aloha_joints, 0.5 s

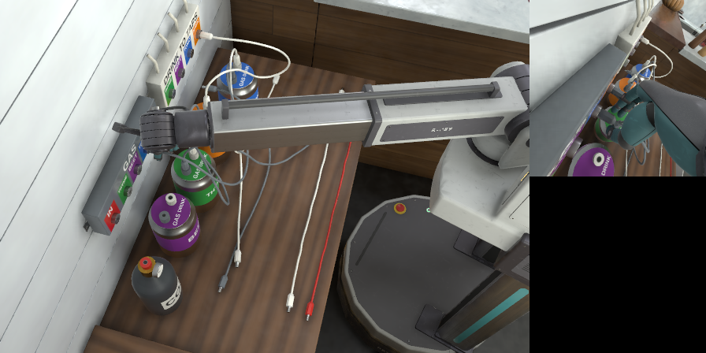R joints -40 95 298 -29 -96 115, 716 445 1065, 15 21 -97, 28 -94 -17, 25, tips 15 28 122, 23 67 123, 6 67 123, -9 32 79, -18 32 70. Torso joints 709. Base. Camera 150 905 2155, 26 -42 -87, -85 -53 0
[-0.703, 1.656, 0.298, -0.514, -1.683, 2.015, 0.26, 0.015, 0.028, 0.122, 0.023, 0.067, 0.123, 0.006, 0.067, 0.123, -0.009, 0.032, 0.079, -0.018, 0.032, 0.070, 0.709, 0.000, 0.000, 0.000]

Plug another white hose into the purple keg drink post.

[-0.711, 1.695, 0.268, -0.508, -1.677, 2.008, 0.29, 0.015, 0.027, 0.122, 0.023, 0.068, 0.123, 0.006, 0.069, 0.123, -0.009, 0.032, 0.078, -0.018, 0.032, 0.071, 0.709, 0.000, 0.000, 0.000]
